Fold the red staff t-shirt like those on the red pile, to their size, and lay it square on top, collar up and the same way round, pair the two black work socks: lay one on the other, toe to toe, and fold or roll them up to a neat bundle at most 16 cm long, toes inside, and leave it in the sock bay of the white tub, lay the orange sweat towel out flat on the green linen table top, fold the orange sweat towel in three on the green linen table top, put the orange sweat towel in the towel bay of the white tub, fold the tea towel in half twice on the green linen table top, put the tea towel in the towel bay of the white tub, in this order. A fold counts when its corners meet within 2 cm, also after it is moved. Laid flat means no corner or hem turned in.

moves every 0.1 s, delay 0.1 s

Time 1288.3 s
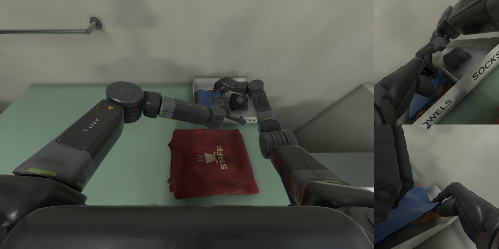C557 R540634400457583534435445552000t517538626i523551626m509551627r487547621l472549610e573604297 L543632361521591535471540413025t515473624i521433625m504433625r487432622l473430609e450572316 E500554

L500488495498500500500t500503500m500498500r500498500l500498500e497501500
L499489496498500500500t500503500i500497500m500497500r500497500l500497500e497503500
L498489497t500502500i500498500m500498500r500498500l500498500e496503500
L496485497499500500500t500502500i500498500r500498500l500498500
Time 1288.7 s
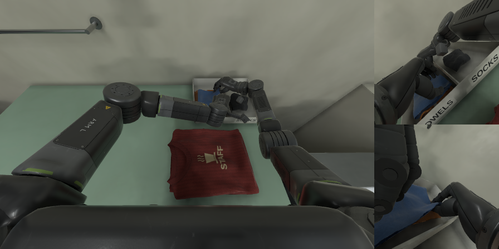C557 R540634400457583534435445552000t517538626i523551626m509551627r487547621l472549610e574604297 L543628359521592532470537412033t515477624i521429625m504429625r487428622l473426609e449572316 E500554

L494481496498500499500
L490478495498501498500
L487478494
L482480494499502499500
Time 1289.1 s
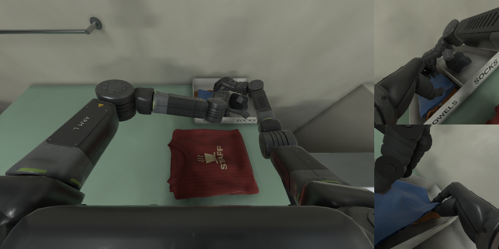C557 R540635400457583534435445552000t517538626i523551626m509551627r487547621l472549610e573604297 L541621358522593530470536412037t514479624i521427625m504427625r487427622l473425609e445570316 E500554

L479482493498502499500e476486503
L476485494
L476487494499501499500
L480491495499501499500
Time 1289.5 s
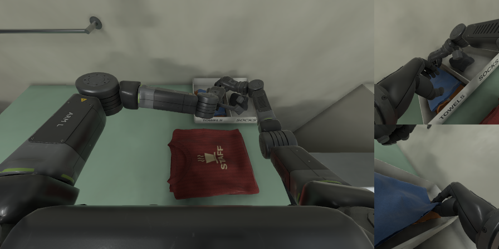C557 R540634400457583534435445552000t517538626i523551626m509551627r487547621l472549610e574604297 L533615355524593528469535412037t514479624i521427625m504427625r487426622l473425609e436565317 E500554

L486495496
L493498498
hold
L499499499
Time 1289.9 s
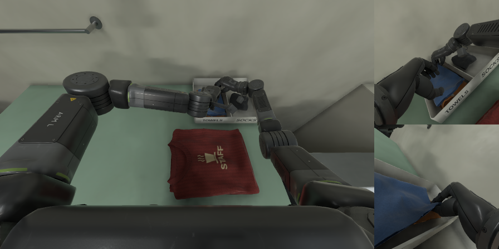C557 R540634400457583534435445552000t517538626i523551626m509551627r487547621l472549610e574604297 L529613355525593527468534412037t514479624i521427625m504427625r487426622l473425609e430564317 E500554

hold
hold
R498500501497500496500t502532485i496485493m496489493r500501500l500501500
R498502502494501492500t500521492i497492496m496493495r500503500l500503500
R498501503493502491500t499503498i498502499m498503498r500510501l500508500
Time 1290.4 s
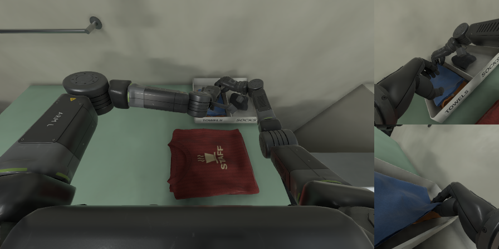C557 R540635400459585532433448553000t516539625i525551626m504551627r488547621l472549610e574604297 L529613355525593527468534412037t514479624i521427625m504427625r487426622l473425609e430564317 E500554

R498501503494504492500t499502499i497501499m501501498r500504500l500504500
R499500504495505493500t500496499i498505499m500506498r500507500l500508500
R500499505494505493500t500498500i498503500m500503499r500502500l500504500
R501498506494505492500t500492499i498508499m500509499r500508500l501506499
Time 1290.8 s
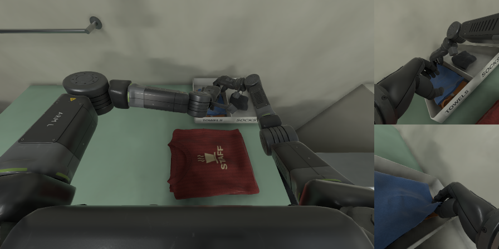C557 R540636402470592527431460560003t515538624i521556625m504556625r487555621l472557610e574601299 L529613355525593527468534412037t514479624i521427625m504427625r487426622l473425609e430564317 E500554

R501498505493505492500t500496500i500504500m500503500r500504500l500504500
R502497505494505493500t500493500i501507500m500507501r500508500l500507500
R503496504494505494500t500497501i501503501m500503501r500504500
R503495504495505495500t500492500i500507500m500507500r500508500l500508500
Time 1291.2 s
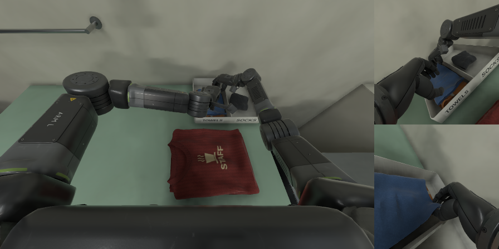C557 R541636404481596520432472568017t515531624i521563625m504563625r487563622l472564609e573597303 L529613354525593527468534412037t514479624i521427625m504427625r487426622l473425609e430564317 E500554

R503494503496504496500t500498500i500502500m500502500r500502500l500503500
R503491503498503497500t500495500i500505500m500505500r500505500l500506500
R504489502499502499500t500498500i500502500m500502500r500502500l500502500
R504486501t500496500i500504500m500504500r500504500l500504500
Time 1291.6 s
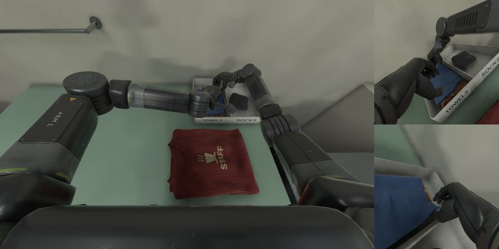C557 R543634406486598516434479572027t515526625i521568625m504568625r487568622l472571609e573593305 L529613354525593527468534412037t514479624i521427625m504427625r487426622l473425609e430564317 E500554

R504485499t500498500i500501500m500501500r500501500l500501500
R503483499t500497500i500502500m500502500r500502500l500503500
R503481498i500502500m500502500r500502500
R503479497
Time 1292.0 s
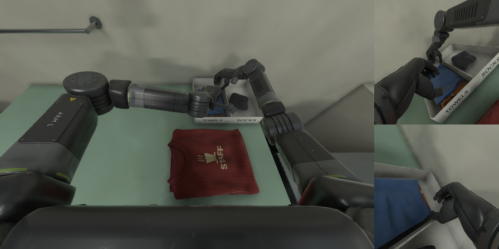C557 R545628406486598516435478573032t515523624i521570625m504571625r487571622l472573609e574592305 L529613354525593527468534412037t514479624i521427625m504427625r487426622l473425609e430564317 E500554

R503478496t500498500i500502500r500502500l500501500
R502479495i500501500m500501500r500501500
R501481495
R500488496
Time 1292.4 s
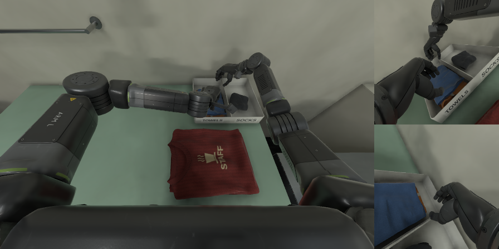C557 R546621405486598516435478573036t514521624i521572625m504572625r487573622l472575609e577591305 L529613354525593527468534412037t514479624i521427625m504427625r487426622l473425609e430564317 E500554

hold
R499498499
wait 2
R499494496500501500500l500501500 L496495498m500499500
R498488493t501498500i500502500m500502500r500502500l500502500 L491490496500500501500t501502500i500498500m500497500r500498500l500498500
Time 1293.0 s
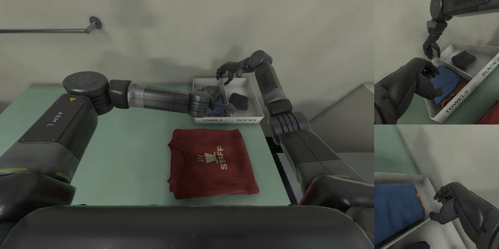C557 R546619404486598516435478573037t514521624i521572625m504573625r487573622l472575609e578590305 L529613354525593527468534412037t514479624i521427625m504427625r487426622l473425609e430564317 E500554

R498478488501502500500 L483481494500501503500
R497470482501503500500t500498500i500502500m500502500r500502500l500502500 L475475491499501504500t500503500i500498500r500497500l500497500e479477498
R497466477501504500500t500498500i500502500m500502500r500502500l500502500 L468473489499500504500i500498500m500499500e473474496
R497466473501505501500t500498500i500502500m500502500r500502500l500503500 L463475487499500504500t500502500i500498500m500498500r500498500l500498500e468476493
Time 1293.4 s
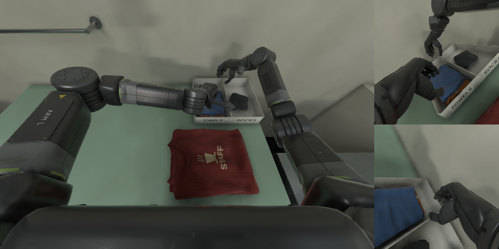C557 R546612401486597517437478574040t515519624i521574625m504575625r487575622l472577609e581592302 L523608353522594526466533412041t515481624i521425625m504425625r487424622l473422609e425560316 E500554

R498470470501506501500t500498500 L461479486499500503500e467481491
R499474468501507501500t500498500i500502500m500502500r500502500 L459481487499499503500t500502500i500499500r500499500l500499500
R499478466500507500500e519506485 L459483486499499503500i500499500r500499500
R499478464500507500500t500498500r500502500l500501500 L458483486t500502500i500499500m500499500r500499500l500499500
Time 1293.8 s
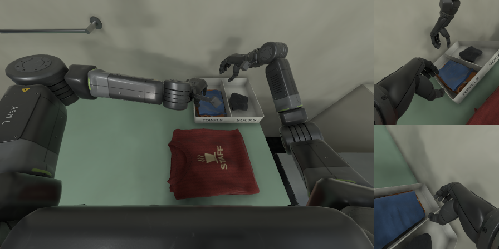C557 R546600390487597520443476579045t515517624i521577625m504577625r487577622l472579609e588595297 L508599348518595525466530411045t515483624i521423625m504423625r487423622l473420609e412551313 E500554

R499479462500507500500t500499500i500501500 L457485485500499502500i500499500r500499500
R498482460500507501500t500498500i500501500m500501500l500502500 L456487484500499503500i500499500m500499500r500499500l500498500e460489477
R499483458500508501500t500499500i500501500 L455488485499499503500t500501500i500499500r500499500e462488474
R499484456500508501500t500499500i500502500m500502500r500501500 L454488485499500503500t500501500i500498500m500499500r500498500e460491469
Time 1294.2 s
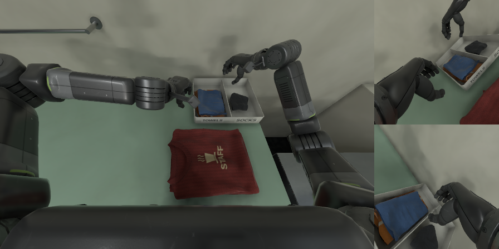C557 R545593376488597522451475584048t515516624i521578625m504578625r487579622l472580609e595597291 L492594343515596526466529411048t515485624i521422625m504422625r487421622l473419609e397547306 E500554

R499487453500508500500t500499500i500501500m500501500 L453491484499499502500e457493464
R500487453501507500500i500501500m500501500r500502500l500501500 L452491483500499502500t500501500m500498500l500499500
R499492453500507500500t500499500i500501500 L454495484499499502500t500501500
R500494457500506500500 L458496486499500503500
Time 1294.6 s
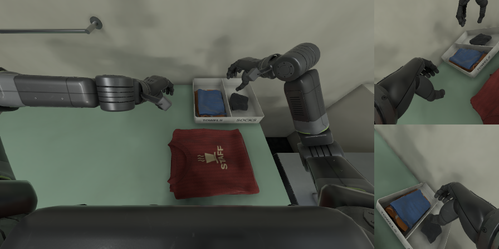C557 R545588361490597524460474588050t515515624i521579625m504579625r487580622l472581609e601599284 L477590338512596525466528410050t515485624i521420625m504421625r487420622l473418609e381544292 E500554

R500497467500505500500 L468497489
R500498478 L479498492
R500499490 L490499497
R500500496499500500500
